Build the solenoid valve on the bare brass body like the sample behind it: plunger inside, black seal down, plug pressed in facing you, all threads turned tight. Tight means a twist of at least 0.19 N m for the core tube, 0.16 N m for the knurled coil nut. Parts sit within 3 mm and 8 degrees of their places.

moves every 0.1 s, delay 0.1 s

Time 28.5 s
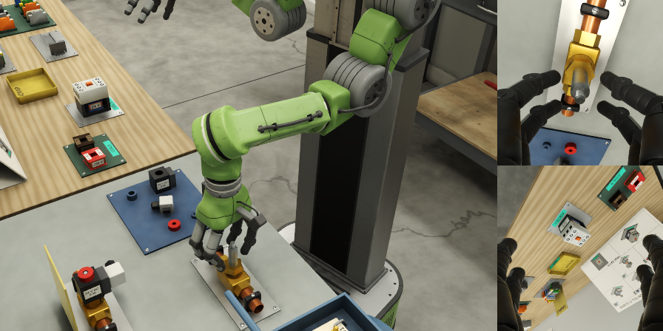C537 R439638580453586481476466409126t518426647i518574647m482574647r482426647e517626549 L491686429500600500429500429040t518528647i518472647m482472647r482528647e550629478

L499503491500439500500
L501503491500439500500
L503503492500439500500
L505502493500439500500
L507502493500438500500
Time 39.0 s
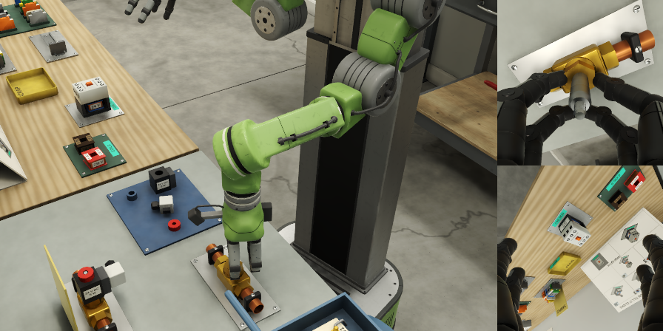C537 R440638581453586481476466409126t518426647i518574647m482574647r482426647e517625549 L499691426500600500488500599023t518519645i518480646m482496641r482505641e554630480

L499500502500489500500t500501500i500500501m500500501r500500501
L499500504501478500500t500501500i500499500m500499500r500501500
L497500506501461500500t500501500i500498500m500499500r500501500
L496500507500447500500t500502499i500498499m500499499r500501499
L495499507500441500500t500505500i500495500m500492501r500508501
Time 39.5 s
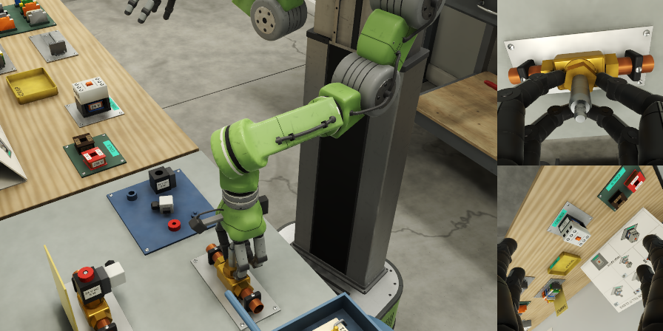C537 R439638580453586481476466409126t518426647i518574647m482574647r482426647e517625549 L498691428500600500448500586029t517522646i518477647m482493642r482508642e554630480

L494499506500440500500t501508500i500493500m500484503r500515503
L493499504500439500500t501507501i500494500m500483504r500516504
L491499502500439500500t501503501i500498500m500486503r500513503
L491500500500439500500t500498501i500501500m500492502
L491500499500440500500r500504501
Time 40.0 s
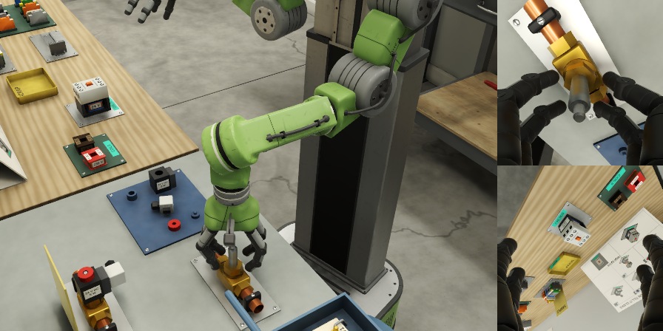C537 R439638580453586481476466409126t518426647i518574647m482574647r482426647e517625549 L494691430500600500400500504044t518530646i518470647m482477645r482523646e553630480

L493499497500440500500m500498501
L494499495500439500500m500498500r500502500
L495499493500439500500m500499500r500501500
L497499493500439500500
L498499492500440500500
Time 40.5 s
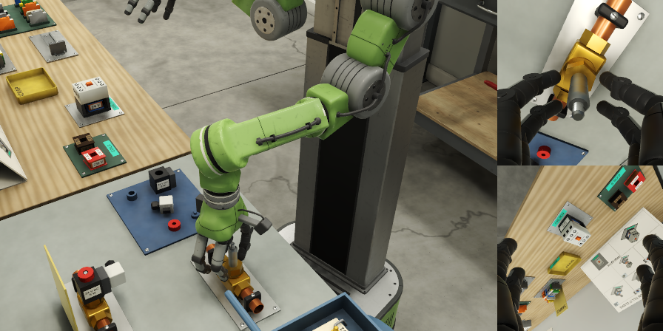C537 R439638580453586481476466409126t518426647i518574647m482574647r482426647e517625549 L490691427500600500460500408040t518528647i518472647m482472646r482528647e549629477

L501500491500439500500
L502499491500439500500
L504499492500439500500
L506500494501440500500
L508499494500440500500
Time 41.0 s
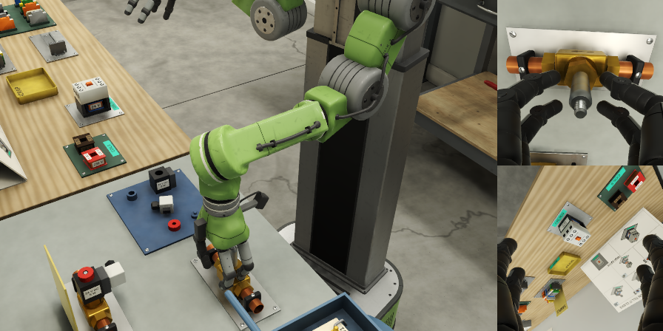C537 R439638580453586481476466409126t518426647i518574647m482574647r482426647e517625549 L490691423500600500555500417040t518528647i518472647m482472646r482528647e548628475

L509499496500440500500
L510500498500439500500
L510500500500439500500
L509499502500439499500
L509500504501440499500
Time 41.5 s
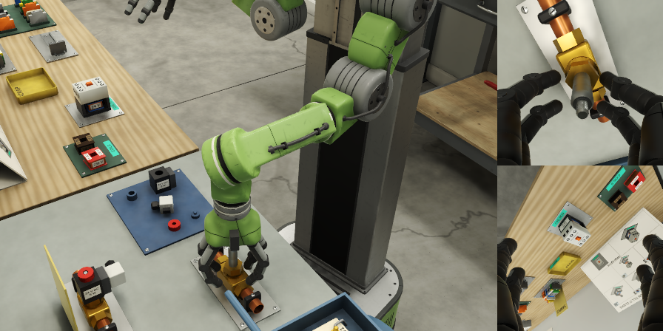C537 R439638580453586481476466409126t518426647i518574647m482574647r482426647e517625549 L494691421499600500599501511040t518528647i518472647m482472646r482528647e550629475

L508500505501444500500
L505500504500464500500
L502499502
L501499501500498500500
hold
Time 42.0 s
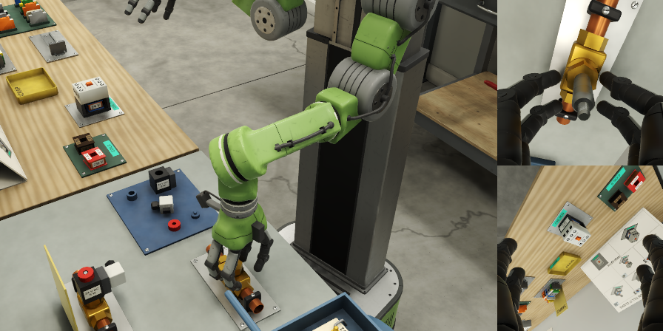C537 R439638580453586481476466409126t518426647i518574647m482574647r482426647e517625549 L497691423500600500564500577040t518528647i518472647m482472646r482528647e552630477

Lt500496500i500503500m500502500r500497500
Lt500491500i500509500m500508500r500492500
L500499500500501500500t500487500i500512500m500511500r500488500
L500499500500502500500t500493500i500512500m500512500r500488500
L500499500499503500500t500494497i500505498m500504498r500495498
L499500499499509500500t500477489i500528486m500525488r500475487
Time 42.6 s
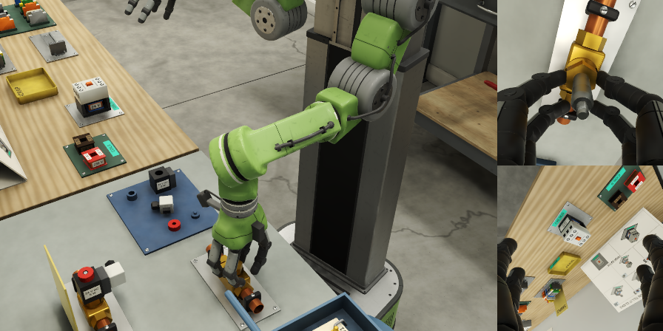C537 R440638581453586481476466409126t518426647i518574647m482574647r482426647e517625549 L497691423500600501566500575026t518522648i518480648m482483646r482516647e552630477

L498500498500518500500t500462477i500547467m500541470r500459470
L495499497500535501500t500456470i500554455m500545462r500455461
L493498496500551501500t500457471i500553456m500537469r500464469
L491498497500559500500t500456470i500555455m500538469r500463469
L490498499499561500500t500457471r500463470
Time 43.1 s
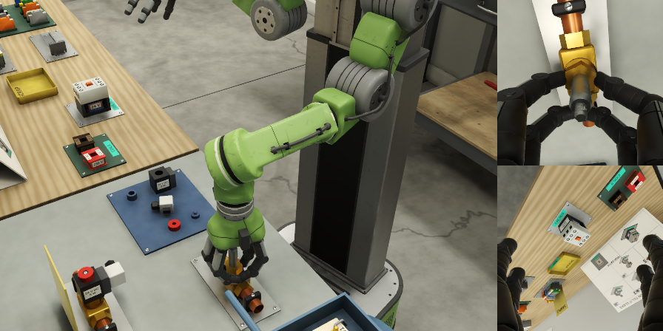C537 R440638580453586481476466409126t518426647i518574647m482574647r482426647e517625549 L495692421500600501597500526022t518519646i518481646m482495640r482504639e551629475

L491498501499561501500
L491498503500561501500
L492498505500561500500
L493498507500561500500
L495498508500561500500
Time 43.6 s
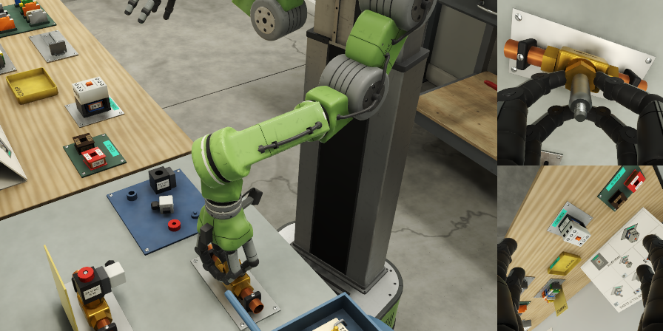C537 R439638580453586481476466409126t518426647i518574647m482574647r482426647e517625549 L491692423500600500567500426022t518519646i518481646m482495640r482504640e548628474

L497498509500561501500
L499498510500560501500
L501498510500560500500
L503498509500561500500
L505498508500561500500
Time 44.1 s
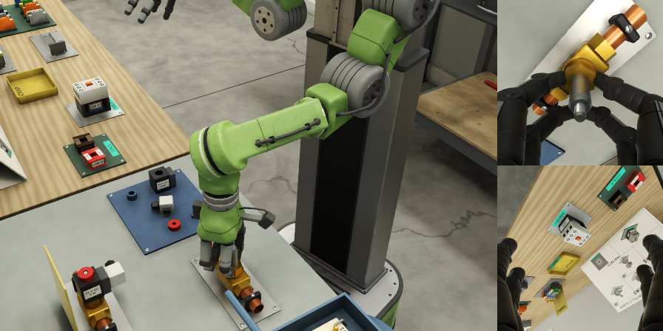C537 R439638580453586481476466409126t518426647i518574647m482574647r482426647e517625549 L490692427500600500465500406022t518519646i518480646m482495640r482504640e549628477

Re500499500 L507498507499561500500e507506506
L508498505499561500500e507505506
L509498503500561500500e507503504
L509498502500559500500e506501503
L508498500500550500500e505501503
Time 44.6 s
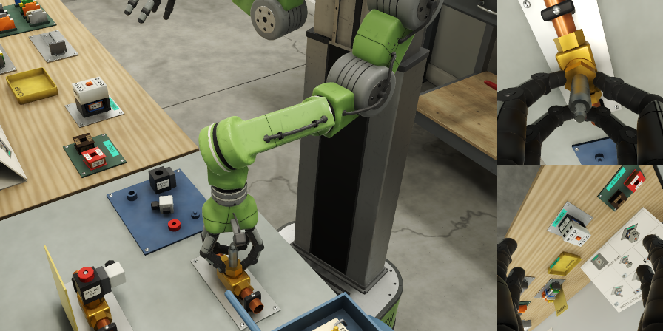C537 R439638581453586481476466409126t518426647i518574647m482574647r482426647e517625549 L494692430500600500401500489023t518519646i518480646m482495640r482504640e552630480

L506498499500539500500e504500502
L505498499500530501500e503500501
Re499503502 L504498499499525501500e502500501
L503498498499519500500e501500500
L502498499499514500500
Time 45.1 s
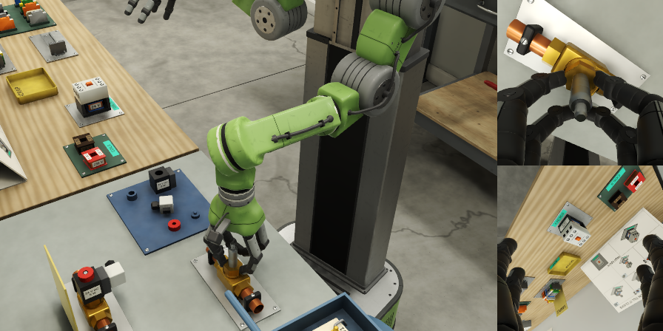C537 R439638580453586481476466409126t518426647i518574647m482574647r482426647e517625549 L496692430500600500412500548022t519519646i518481646m482495640r482504640e554630481

L501498499500508501500
L501498499500504501500
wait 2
Lt499476489i500534483m500522487r500478487
L500498500500502500500t500501500i500501500m500501500r500499500
Li500499500m500499500r500501500
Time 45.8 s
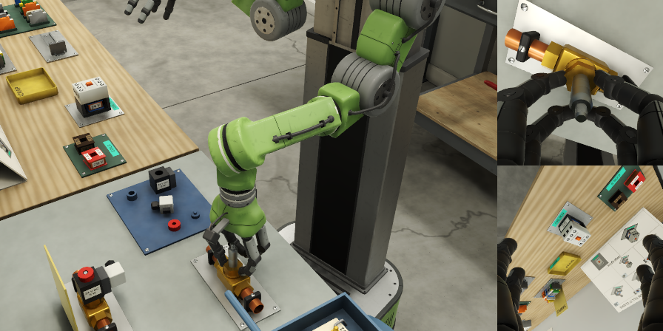C537 R439638580453586481476466409126t518426647i518574647m482574647r482426647e517626549 L497692429500600500416500555023t520519646i518480646m482495640r482504640e554630481

L500495500499502500500t500501500i500499500
L501484501t500501499i500500499m500499499r500501499
L501470502500500500500t500502500i500499500m500499500r500501500
L498459507t499509500i500493500m500486503r500515503
L494457513500501501500t499512501i500489501m500479505r500522505
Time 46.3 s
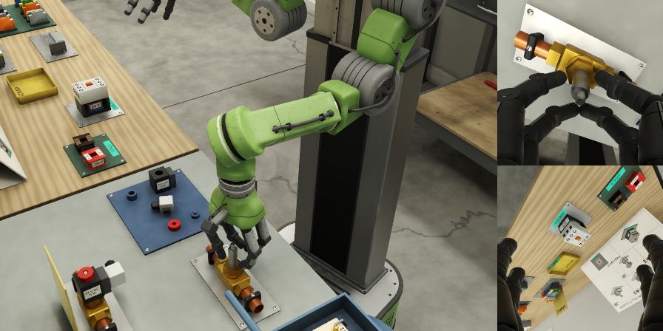C537 R439638580453586481476467409126t518426647i518574647m482574647r482426647e517626549 L496685429500600499417500556028t520522646i518478646m482492641r482507641e554629481

L486470526500504501500t499508500i500491500m500480504r500522504
L479486538499506502500t499504500m500486502r500515503
L475500544498508503500m500493501
L474507546498509503500i500499500m500496501r500504501
L474510546498510503500
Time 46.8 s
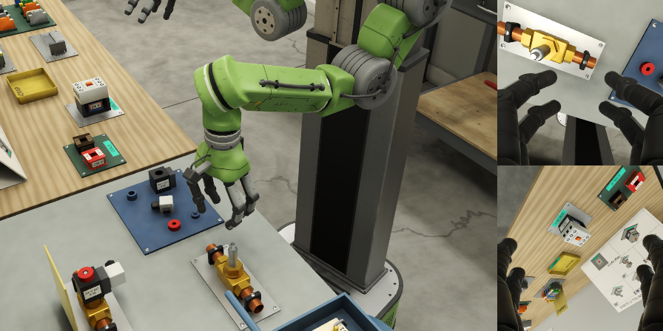C537 R439638580453586481476466409126t518426647i518574647m482574647r482426647e517626549 L488673443496600497422499563049t519533646i518468647m482470646r482531646e553628485

L475511545498510504500
L475512544497510504500m500499500
L475512544497510504500
L474511544497510504500
L474511544497510504500
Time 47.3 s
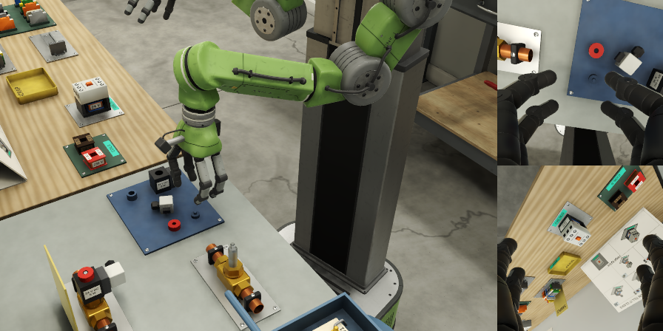C537 R439638581453586481476466409126t518426647i518574647m482574647r482426647e517626549 L473679467490599493435499576050t519533646i518467647m482467647r482532646e552630492

L475511543497510504500
L476511541498509504500
L479509537498507503500
L482507532498505502500
L485506525499503502500
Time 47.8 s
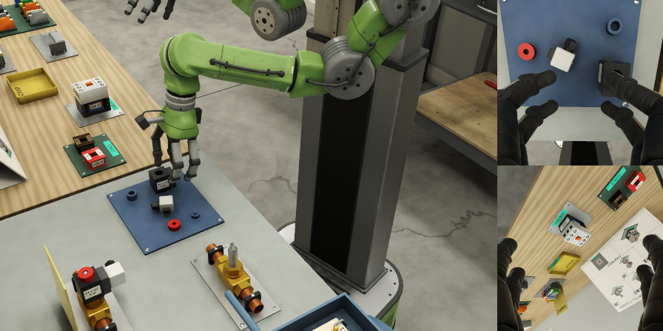C537 R439638581453586481476466409126t518426647i518574647m482574647r482426647e517626549 L460684488484598489448501586050t519533646i518467647m482467647r482532646e547630497

L489505519
L495502510
L499500504
hold
hold
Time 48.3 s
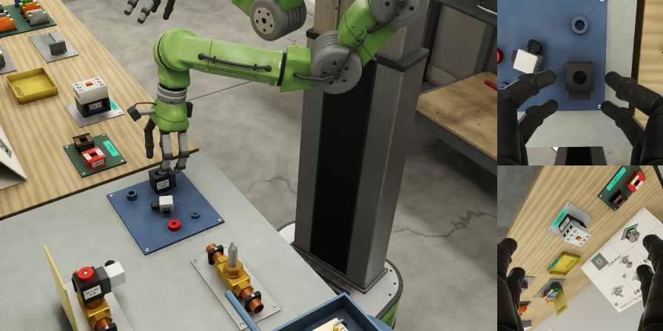C537 R439638581453586481476466409126t518426647i518574647m482574647r482426647e517626549 L454687497482598489451501587050t519533646i518467647m482467647r482532646e543629499

L501499499
hold
L501499499
hold
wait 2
L499507499
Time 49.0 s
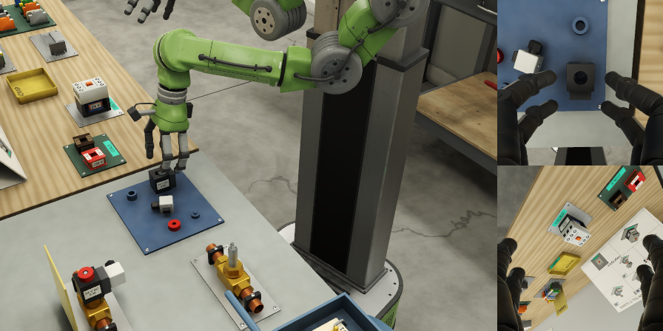C537 R439638581453586481476466409126t518426647i518574647m482574647r482426647e517626549 L454687496482598489450501587050t519533646i518467647m482467647r482532646e543629499

L497514498501500500500
L498518498
L500517499
L502515500
L502511500
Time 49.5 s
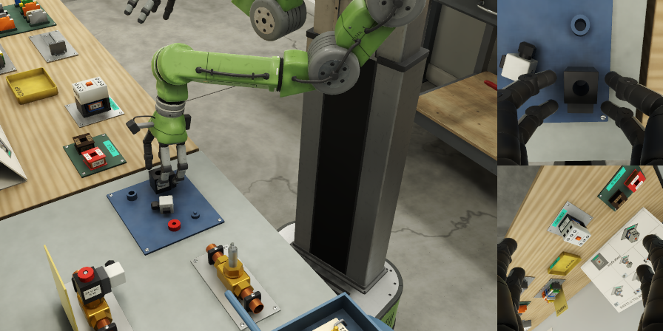C537 R439638581453586481476466409126t518426647i518574647m482574647r482426647e517626549 L453693496482598490450500587050t519533646i518467647m482467647r482532646e541629499

L501505500
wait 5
L501500501
hold
hold
hold
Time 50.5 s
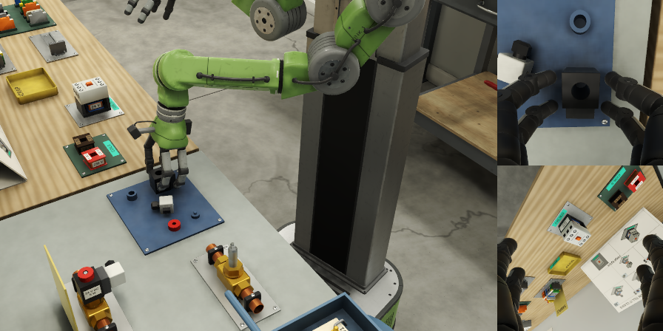C537 R439638581453586481476466409126t518426647i518574647m482574647r482426647e517626549 L453697496482598490450500587050t519533646i518467647m482467647r482532646e541629499

Lt500496500i500505500m500505500r500495500
hold
Lt500496500i500505500m500505500
Lt500496500i500505500m500505500r500495500
Lt500496500i500505500m500505500r500495500
Lt500496500i500505500m500505500
Lt500496500i500505500m500505500r500495500
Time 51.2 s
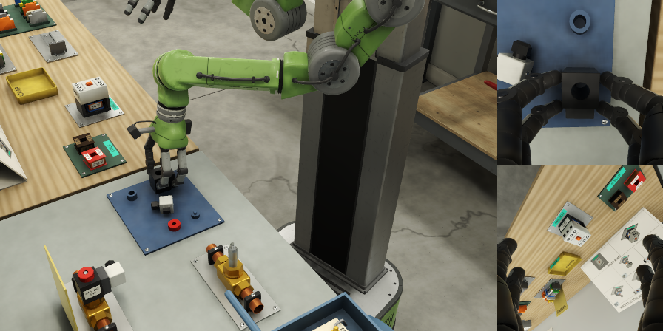C537 R439638581453586481476466409126t518426647i518574647m482574647r482426647e517626549 L453697496482598490450500587038t519528646i518474647m482473647r482526646e541629499

Lt500501500i500501500m500505500r500495500
Lt500501500m500505500
Lt500499500i500502500m500501500r500499500
Lt500493498i500510497m500508497r500492497
Lt500488497i500517495m500515495r500485495
Lt500485495i500522492m500520492r500479492
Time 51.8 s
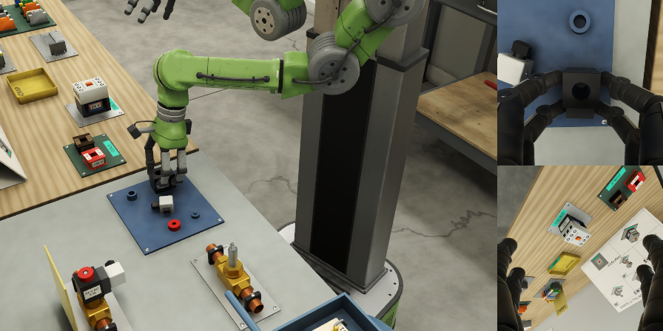C537 R439638581453586481476466409126t518426647i518574647m482574647r482426647e517626549 L453697496482598490450500587032t519525646i518477647m482479646r482522646e541629499

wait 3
L503487497
L507475492
L514472479
L522475466500499500500
L527479457
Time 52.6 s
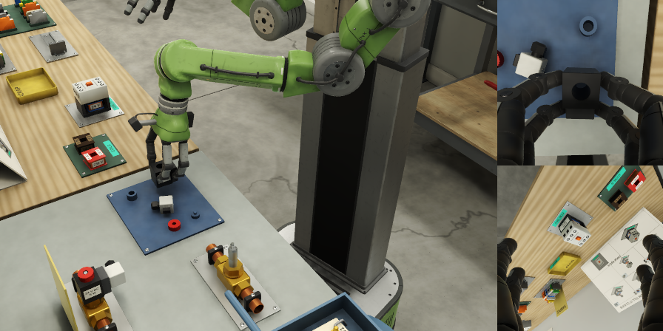C537 R439638581453586481476466409126t518426647i518574647m482574647r482426647e517626549 L456689492482598490451500587031t519524646i518477647m482480646r482521646e545630498

L529482454500498500500
L530484453
L529484454
L529484454499499499500
L529484453500498499500
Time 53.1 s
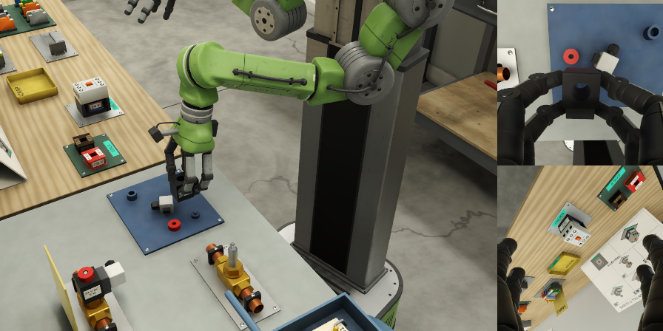C537 R439638580453586481476466409126t518426647i518574647m482574647r482426647e517626549 L470680469481598490449499586031t519524646i518477647m482480646r482521646e556631493

L529483453500498500500
L529483453
L529485455499499499500
L528485456499498499500
L525487460
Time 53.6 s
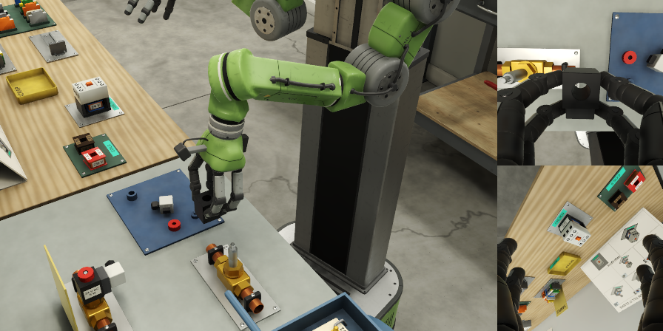C537 R439638580453586481476466409126t518426647i518574647m482574647r482426647e517626549 L485672445482598490447499585031t519524646i518477647m482480646r482521646e560630490

L522490465
L517496473
L513501480
L508502489
hold
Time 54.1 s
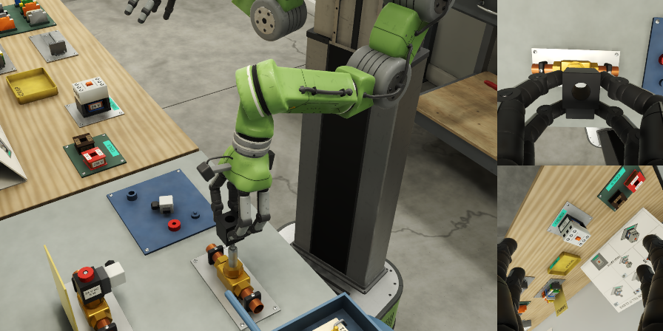C537 R439638580453586481476466409126t518426647i518574647m482574647r482426647e517626549 L495668429482598490446499584031t519524646i518477647m482480646r482521646e560629485

hold
hold
hold
hold
L500499501
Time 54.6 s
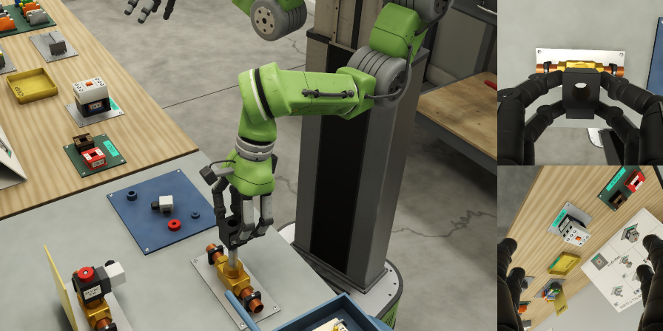C537 R439638580453586481476466409126t518426647i518574647m482574647r482426647e517626549 L496669427483598489446500584031t519524646i518477647m482480646r482521646e560629485

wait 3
L501503501
L501507501500499501500
L501512501
L501516501
L501518501
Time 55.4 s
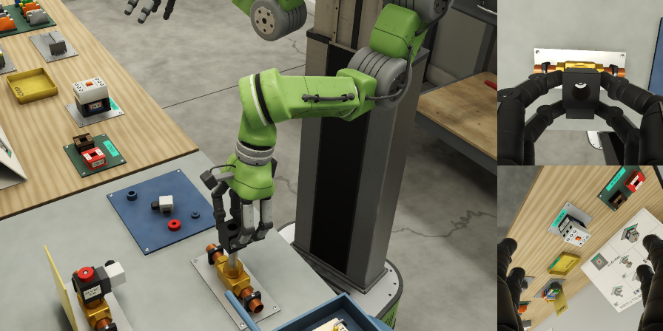C537 R439638580453586481476466409126t518426647i518574647m482574647r482426647e517626549 L496672427482598489445499584031t519524646i518477647m482480646r482521646e561630486

L500518501
L500516501
L501514501
L501511502
L501508501
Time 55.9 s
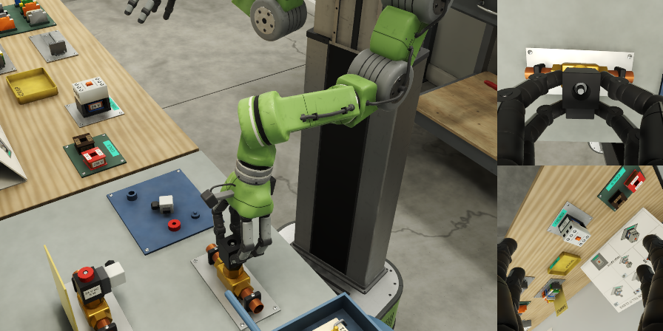C537 R439638580453586481476466409126t518426647i518574647m482574647r482426647e517626549 L496681427482598489445499584031t519524646i518477647m482480646r482521646e562631487

L501504501
hold
hold
Lt500490497i500516495m500514496r500485495
Lt500496499i500506499m500505499r500495499
L501499501499501500500t500501500i500499500m500499500r500501500
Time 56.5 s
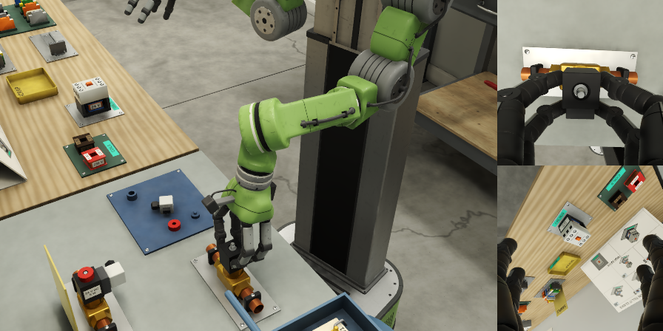C537 R439638580453586481476466409126t518426647i518574647m482574647r482426647e517626549 L496684427482598489445499584031t519524646i518477647m482480646r482521646e562632487

L501497501t500501500i500499500m500499500r500501500
L500484501500500500500t500502500i500498500m500498500r500502500
L498471503501496501500t500502500i500498500m500498500r500502500
L492470508504480502500t500506500i500494500m500493500r500507500
L486479514508464502500t500507500i500492500m500490500r500509500
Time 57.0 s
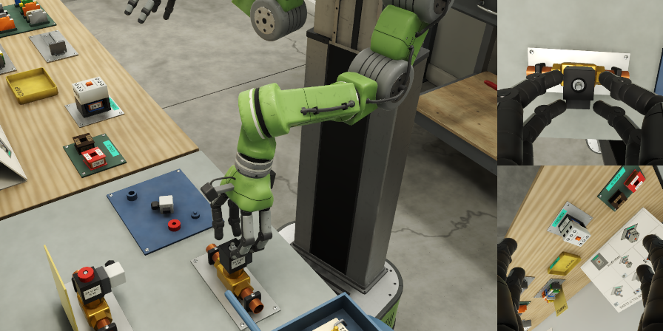C537 R439638580453586481476466409126t518426647i518574647m482574647r482426647e517626549 L495676428482598489441498581037t519527646i518474647m482477647r482524647e562631487

L483490516510454502500t500505500r500508500
L483498516510451502500
L484504514509450502500
L485506514509450502500
L486507514508449502500
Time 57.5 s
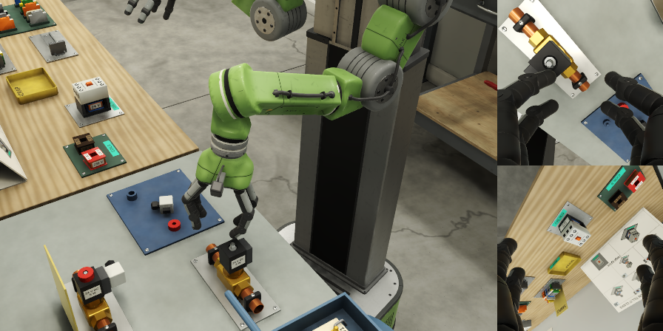C537 R439638580453586481476466409126t518426647i518574647m482574647r482426647e517626549 L487674435486599491401487509050t519533646i518467647m482467647r482532647e557630485

L486508514508449502500
L487509514508449501500
L487509513507449501500
L486509513506449501500
L486510513506449501500
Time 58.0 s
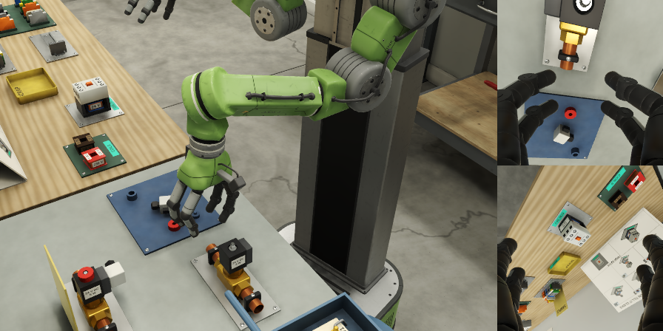C537 R439638580453586481476466409126t518426647i518574647m482574647r482426647e517626549 L479679442491599494434489425050t519533646i518467647m482467647r482533647e551630484

L487510513506449500500
L487510513505449500500
L487510513504449500500
L487510513504449500500
L487510513504449499500
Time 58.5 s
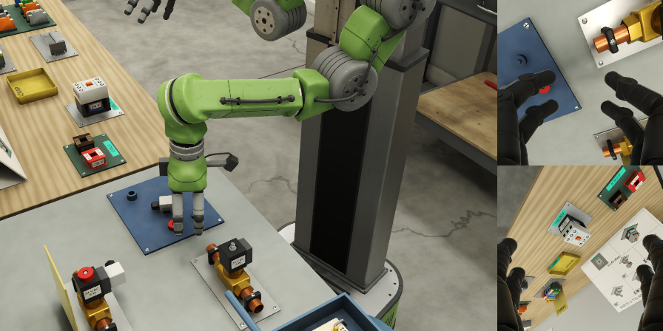C537 R439638580453586481476466409126t518426647i518574647m482574647r482426647e517626549 L472684449495600497520498402050t519533646i518467647m482467647r482533647e545629484

L487510513504449499500
L486510513503450499500
L485511514502453499500
L485511514501467499500
L487510513501483500500
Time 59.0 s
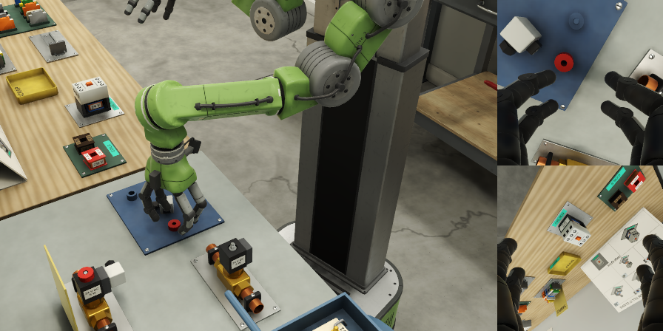C537 R439638580453586481476466409126t518426647i518574647m482574647r482426647e517626549 L464690456500600500588500453050t519533646i518467647m482467647r482533647e537626484

L493505509
hold
hold
L501499500500500500500
hold
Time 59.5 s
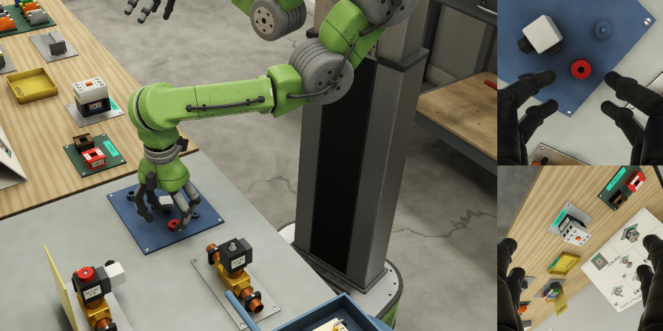C537 R439638581453586481476466409126t518426647i518574647m482574647r482426647e517626549 L461693459500600500592501461050t519533646i518467647m482467647r482533647e534625484

hold
hold
hold
L501500499
hold
hold
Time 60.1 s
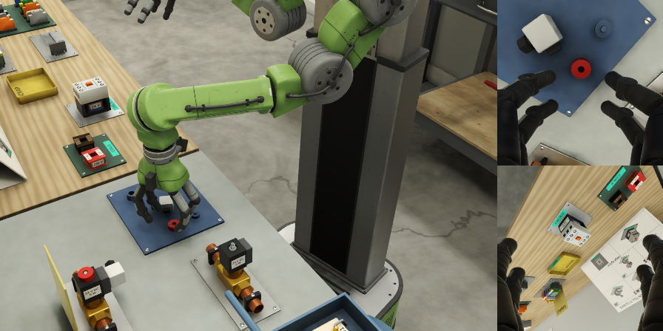C537 R439638581453586481476466409126t518426647i518574647m482574647r482426647e517626549 L461693459500600500592500461050t519533646i518467647m482467647r482533647e534625484

hold
L501505500t500495500i500506499m500505500r500495500
L502511500499500500500
L502514501m500505500r500495500
L501514501t500496500i500505500m500505500r500495500
L501512500t500496499i500505499m500506498r500494498
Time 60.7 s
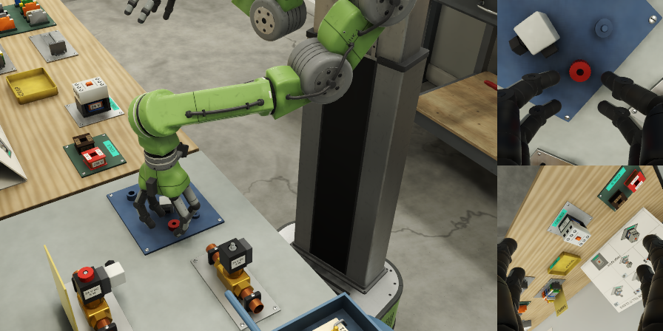C537 R439638581453586481476466409126t518426647i518574647m482574647r482426647e517626549 L461697459500600500592500461041t519528646i518472646m482471647r482528647e533625484

L501508500t500499500i500501500m500502500r500498500
L501504500t500497499i500504499m500505499r500495499
Lt500492498i500511497m500511497r500489497
Lt500499500i500502500m500502500r500498500
Lt500502501i500497501m500496501r500504501
